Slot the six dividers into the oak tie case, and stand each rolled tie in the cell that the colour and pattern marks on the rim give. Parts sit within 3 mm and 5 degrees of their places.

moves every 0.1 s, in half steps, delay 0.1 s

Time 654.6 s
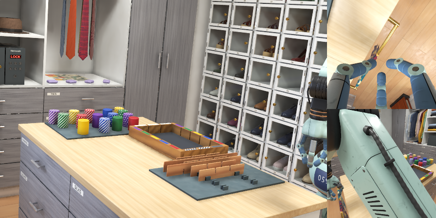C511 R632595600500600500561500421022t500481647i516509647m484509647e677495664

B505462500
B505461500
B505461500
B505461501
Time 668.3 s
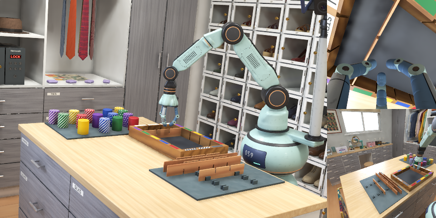C511 R515617775501600495558496419022t500481647i516509646m484510646e580500775

R547498402
R550500402
R550500405
R550500402500500500500
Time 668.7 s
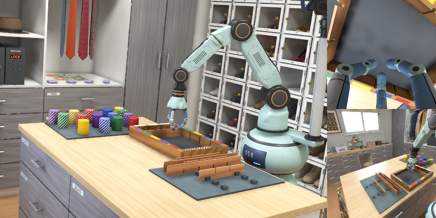C511 R525616754501600497558497419022t500481647i516509646m484510646e587495766

R550500402
R548502403
R547500405500500500500
R547500405
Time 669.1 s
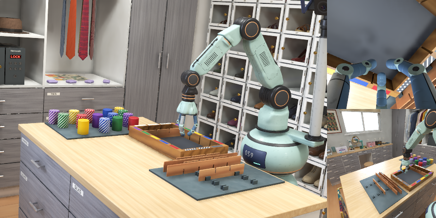C511 R536616732500600498558498419022t500481647i516509646m484510646e593493757

R548500403
R550500402
R548500403500500500500
R548500403
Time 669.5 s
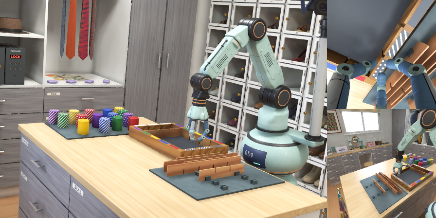C511 R547616711500600498558499419022t500481647i516509646m484510646e598493748

R547500405500500500500
R548500403
R548500403
R548500403500498500500
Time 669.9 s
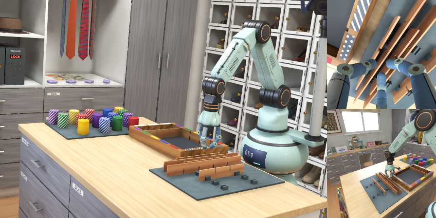C511 R558616689500600499558499419022t500481647i516509646m484510646e601496739

R547502405
R547502405501500499500
R543510415
R537520428
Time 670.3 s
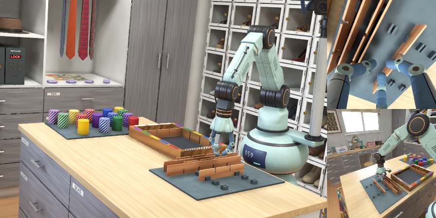C511 R568617668500600501558501419022t500481647i516509646m484510646e605501728

R522530455
R509536481
R501524496
hold
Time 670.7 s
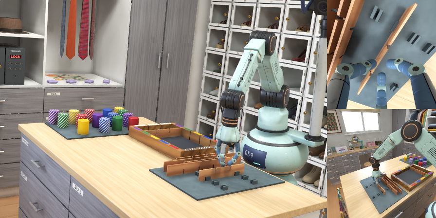C511 R572623660500600501558500419022t500481647i516509646m484510646e605507720

hold
hold
hold
R499510504
R497520506
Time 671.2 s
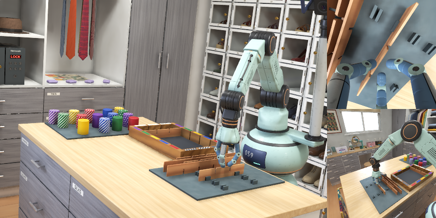C511 R572624660500600500558500419022t500481647i516509646m484510646e605507720

R497524503
R499524501
R500522500
R500520500
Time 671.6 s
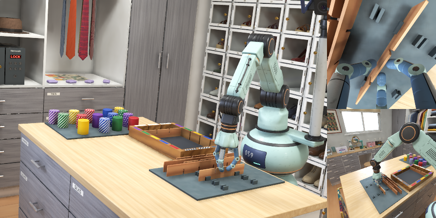C511 R572629661500600500558500419022t500481647i516509646m484510646e604509718

R500512500
R500504500
hold
Rt500505500i496498500m503498500
hold
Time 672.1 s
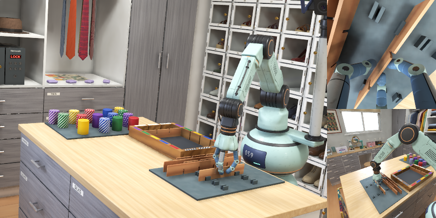C511 R572631661500600500558500419022t500481647i516509646m484510646e603511717

Rt500505500m504498500
Rt500505500i496498500m504498500
Rt500505500i496498500m504498500
Rt500505500i496498500m504498500
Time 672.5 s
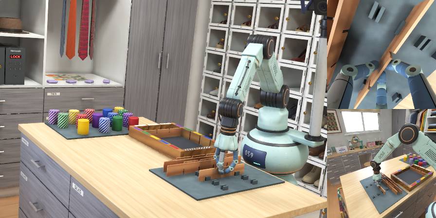C511 R572631661500600500558500419011t500488647i512507646m488507646e603511717

Rt500501500i496497500m504497500
Ri496497500m500499500
Rt500500499i495497500m499500500
Ri495496499
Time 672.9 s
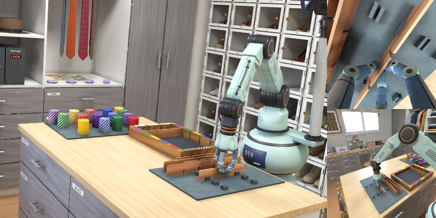C511 R572631661500600500558500419006t500488647i509506647m490506647e603511717

Rt500507497i493495495m508495496
Rt500518490i481488485m521488486
Rt500527483i472482473m530482475
Rt500528481i471481471m530482472
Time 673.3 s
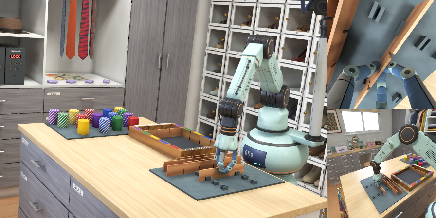C511 R572631661500600500558500419000t500490646i505504646m494505645e603511717

Ri471481471m529482473
hold
hold
R500490500
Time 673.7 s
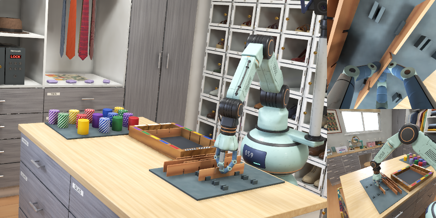C511 R572631661500600500558500419000t500491646i504504645m494504645e603511717

R500478500
R500466500
R500454503
R493436513
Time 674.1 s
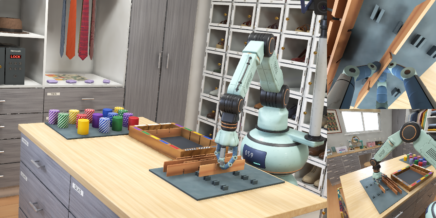C511 R572625661500600500558500419000t500491646i504504645m494504645e604509719

R486430530
R471452561
R460486588
R453500598
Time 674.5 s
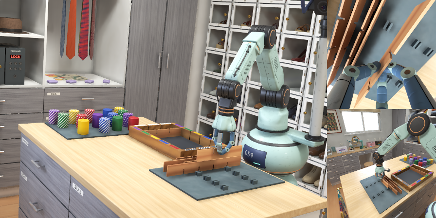C511 R567614671500600500558500419000t500491646i504504645m494504645e606500727

R452500600501500499500
R453500601
R454500599503500500500
R453500598
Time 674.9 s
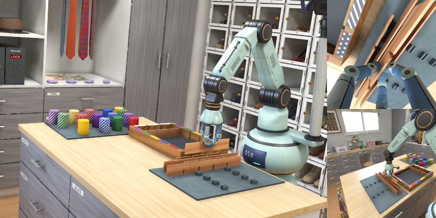C511 R557614693501600500558499419000t500491646i504504645m495504645e602495738

R453500601
R454500599501500499500
R454500599
R452500600503500500500
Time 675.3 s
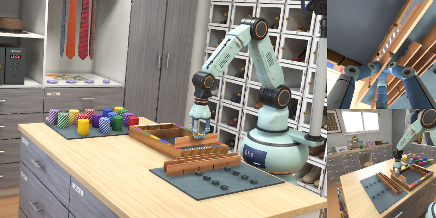C511 R547614715502600500558499419000t500491646i504504645m495504644e599492748

R453500598
R453500598
R452500600501500499500
R453500601
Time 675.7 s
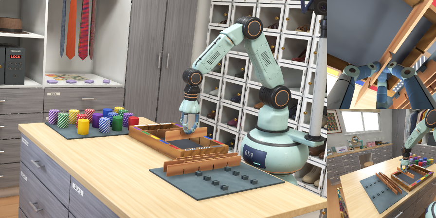C511 R536614737502600501558499419000t500491646i504504645m495504644e595492756

R454500599503500500500
R454500597
R456502592
R466508572
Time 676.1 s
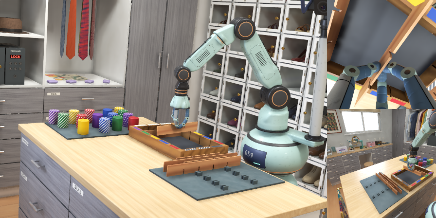C511 R526614759503600501558499419000t500491646i504504645m495504644e589494765

R479512543
R489508520503500500500
hold
hold
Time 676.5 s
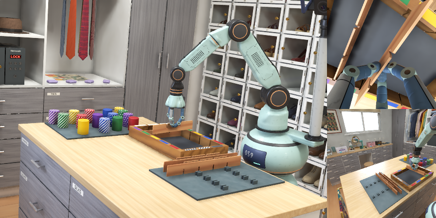C511 R522616768503600502558500419000t500491646i504504645m495504644e585496769

hold
R500500500500500503500
R500502503502500504500
R500504503
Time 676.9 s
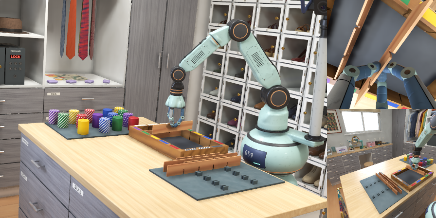C511 R522616768502600503558501419000t500491646i504504645m495504644e585496769

R500506500
R500508500
R500510500
R497508497
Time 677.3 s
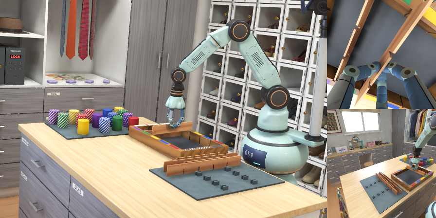C511 R522617768501600503558502419000t500491646i504504645m495504644e585496769

R496506496
R497506497
R500506500499500501500
R500508500497500503500
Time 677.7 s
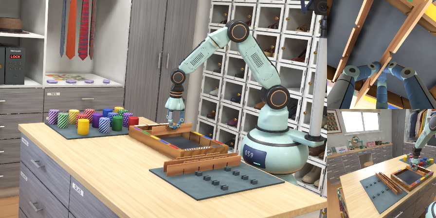C511 R522619767501600503558502419000t500491646i504504645m495504644e584497768

R500510500497500503500
R501516501497500503500
R501522501499500504500
R500528500
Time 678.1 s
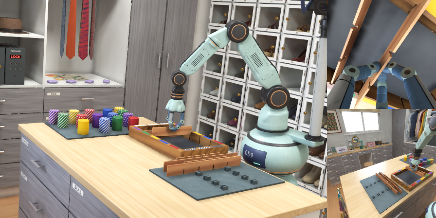C511 R522622768499600501558502419000t500491646i504504645m495504644e584497769

R500530500
R500528500
R500522500
R500516500
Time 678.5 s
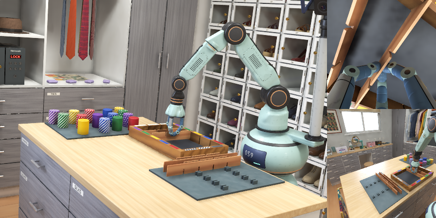C511 R522628768498600501558502419000t500491646i504504645m495504644e581500769

R500510500t500521487i477485480m522486481
Rt500507497i491495495m508495495
Rt500499500i501500500m499500500
Rt500497500i503501500m498501500
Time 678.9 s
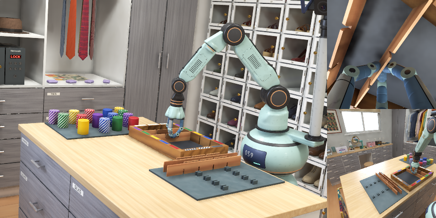C511 R522629768498600501558502419000t500490647i505505646m494505645e579501768

Rt500495500i504502500m496502500
Rt500492499i509504500m493503500
Rt500492499m493503501
Rt500496500i507503501m494503502
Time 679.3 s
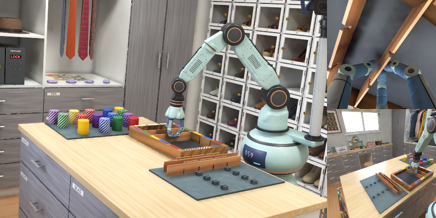C511 R522630768498600501558502419013t500483646i511507646m489507645e579501768

Rt500500501
Rm498501501
Rt500501500
Ri501500500m499500500
hold
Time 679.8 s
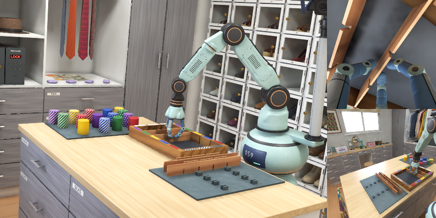C511 R522630768498600501558502419021t500481647i516510646m484510647e579501768

R500496500
R500474500
R503448497
R522438482
R544442464499500499500
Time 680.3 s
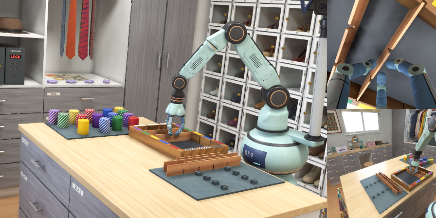C511 R522624767498600501558502419022t500481646i516510646m484509647e583498769

R563464447
R575488433
R579500429
R582500429
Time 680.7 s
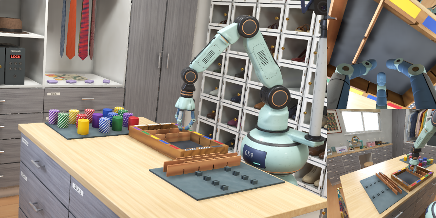C511 R535616757498600501558502419022t500481646i516510646m484509647e595490765

R581500430
R581500430
R579500432498502496500
R581500430
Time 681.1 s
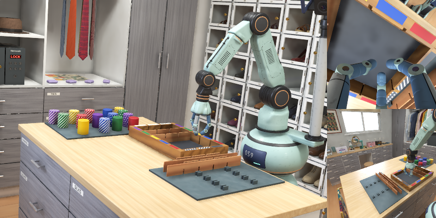C511 R552616741498600501558502419022t500481646i516510646m484509647e605486760

R581500430
R581500430
R579500429
R579502432
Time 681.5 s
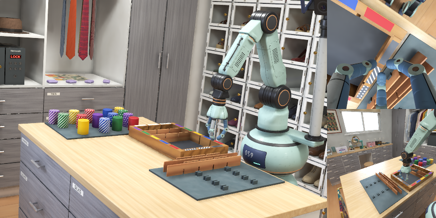C511 R570616726499600501558501418022t500481646i516510646m484509647e613484756

R571510438
R560520447
R535532467
R515538487
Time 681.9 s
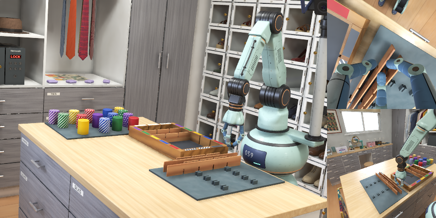C511 R586618712499600501558501418022t500481646i516510646m484509647e617484751

R503524497
hold
R500500500
hold
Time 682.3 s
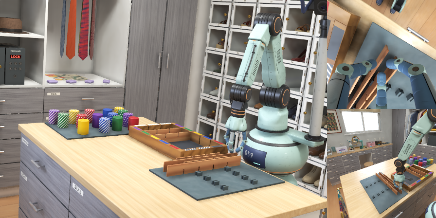C511 R588623710500600500558501418022t500481646i516510646m484509647e614486746

R499502499
R499510501
R499518504
R499524501
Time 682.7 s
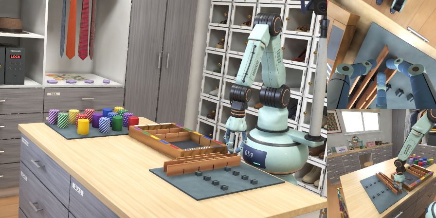C511 R588624710500600500558500418022t500481646i516510646m484509647e614487746

R500526500
R500524500
R500520500
R500512500
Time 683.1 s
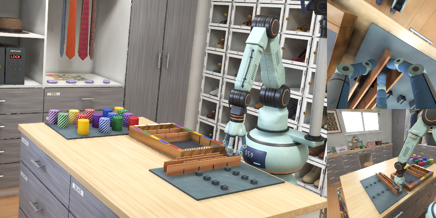C511 R588629711500600500558500418022t500481646i516510646m484509647e611489742

R500504500
hold
R500500500499502499500t500505500i496498500m505497500
hold
